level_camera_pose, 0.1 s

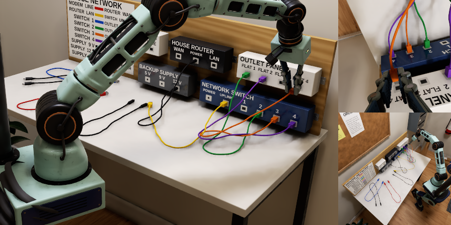R 394 503 1353, 25 90 36, -81 -1 58, 15. Base. Camera 1492, 2 41 91, 100 -4 0
R598626588525590536419499558015 B500500500

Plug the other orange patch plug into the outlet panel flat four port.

R599626590526590536419499559000
